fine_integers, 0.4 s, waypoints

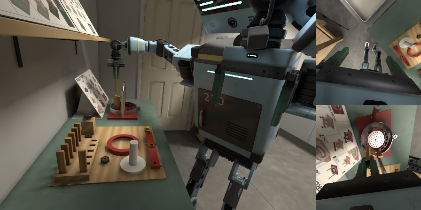R 165 -751 264, 1 1 -100, -83 55 0, 11. L 402 159 384, 0 0 -100, 0 -100 0, 110. Base. Camera 760 266 494, -67 -66 -34, -72 69 8
16461,-75122,26411,-14794,27532,91,1087,40194,15874,38412,-31402,2,4,11000,0,0,0

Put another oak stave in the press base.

17028,-76191,18042,-14420,27868,16,0,40184,15904,38381,-31399,2,17,11000,-1,4,0
